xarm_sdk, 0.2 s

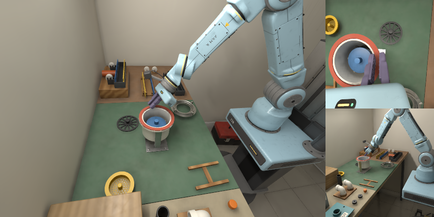R 627 -39 135, 64 14 -76, 24 -97 3, 10. Camera 692 423 513, -18 -74 -65, -98 17 8
arm.set_servo_cartesian([627.2, -39.1, 135.5, 178.1, -40.7, 15.3])
arm.set_gripper_position(116)

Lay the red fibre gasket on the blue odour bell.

arm.set_servo_cartesian([627.1, -39.0, 135.5, 178.1, -40.7, 15.8])
arm.set_gripper_position(248)
